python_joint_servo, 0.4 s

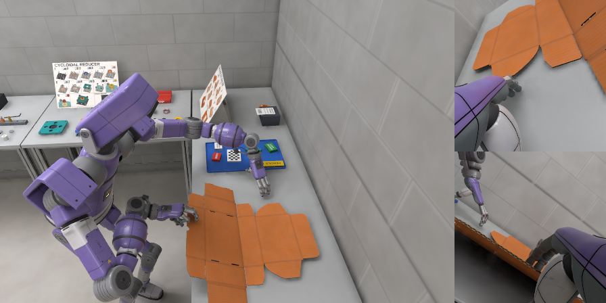R joints 71 26 -103 136 -33 -92 81, 353 59 79, 51 20 -84, 78 31 55, 58, tips 15 10 124, 24 83 126, 6 83 125, -10 40 66. L joints 73 56 -45 62 90 -67 -55, 545 415 19, -10 10 -99, -68 72 14, 96, tips 15 36 106, 21 -129 107, 4 -131 108, -13 -131 105. Torso joints 418. Base. Camera 756 -667 1093, -24 74 -62, 95 31 0
right.servo_j([1.232, 0.446, -1.790, 2.375, -0.574, -1.613, 1.421])
right.gripper.move(0.058)
right.move_thumb(0.015, 0.010, 0.124)
right.move_index(0.024, 0.083, 0.126)
right.move_middle(0.006, 0.083, 0.125)
right.move_ring(-0.010, 0.040, 0.066)
left.servo_j([1.277, 0.983, -0.780, 1.082, 1.579, -1.167, -0.956])
left.gripper.move(0.096)
left.move_thumb(0.015, 0.036, 0.106)
left.move_index(0.021, -0.129, 0.107)
left.move_middle(0.004, -0.131, 0.108)
left.move_ring(-0.013, -0.131, 0.105)
torso.move(0.418)
base.move(0.000, 0.000, 0.000)

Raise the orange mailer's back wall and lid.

right.servo_j([1.132, 0.466, -1.924, 2.155, -0.854, -1.500, 1.623])
right.move_ring(-0.010, 0.040, 0.067)
left.servo_j([1.276, 0.981, -0.781, 1.079, 1.579, -1.166, -0.959])
left.move_thumb(0.015, 0.037, 0.106)
